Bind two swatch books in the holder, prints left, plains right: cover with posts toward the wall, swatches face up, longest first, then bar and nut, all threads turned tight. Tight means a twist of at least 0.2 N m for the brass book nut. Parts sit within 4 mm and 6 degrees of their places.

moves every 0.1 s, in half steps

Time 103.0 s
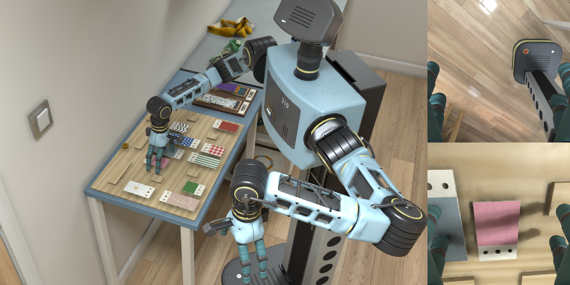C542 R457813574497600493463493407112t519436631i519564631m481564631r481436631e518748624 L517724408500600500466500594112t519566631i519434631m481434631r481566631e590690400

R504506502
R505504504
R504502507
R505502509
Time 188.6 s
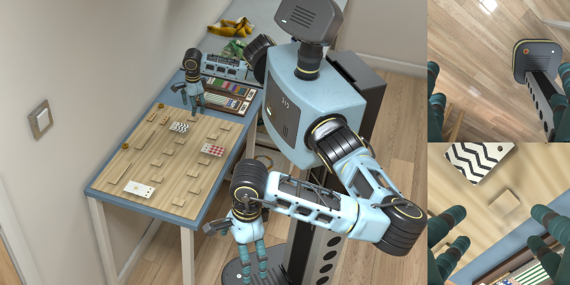C542 R484802634501600501450499587062t518461630i519539631m481539631r481461631e559753621 L517724408500600500466500594112t519566631i519434631m481434631r481566631e590689400

R436500348496398500500
R434500349497398502500
R434498349497398502500
R436498348496398500500
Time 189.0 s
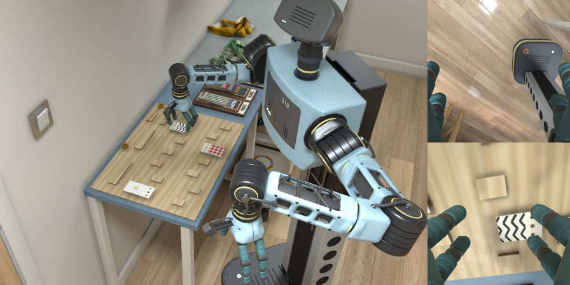C542 R473802609500600501410500544062t518461630i519539631m481539631r481461631e547752625 L517724408500600500466500594112t519566631i519434631m481434631r481566631e590689400

R437498350497398499500
R437498350498398501500
R436498352497398502500
R435498351497398502500
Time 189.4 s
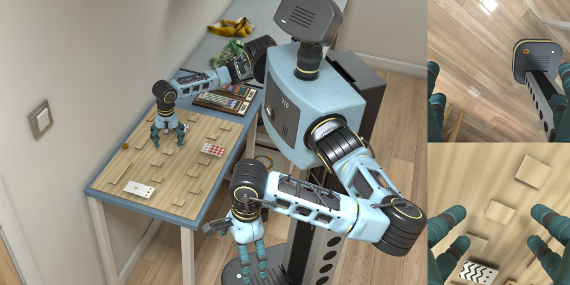C542 R462802584501600501401501487062t518461630i519539631m481539631r481460631e526752624 L517724408500600500466500594112t519566631i519434631m481434631r481566631e590690400

R435498351496398500500
R435498351498398501500
R434500353498398501500
R440506364497406502500
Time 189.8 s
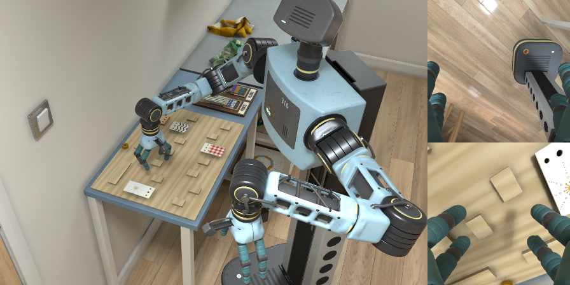C542 R451803559501600501425501434062t518461630i519539631m481539631r481460631e507754610 L517724408500600500466500594112t519566631i519434631m481434631r481566631e590690400

R447516380497418502500
R461530407497436502500
R472540435499454503500
R485538465499474503500
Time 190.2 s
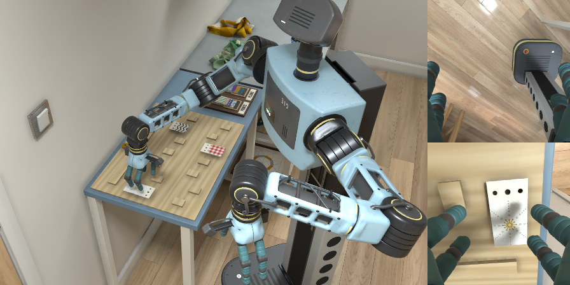C542 R443807541501600501457501410062t518461630i519539631m481539631r481460631e497753595 L517724408500600500466500594112t519566631i519434631m481434631r481566631e590690400

R494530485
hold
hold
R501502502
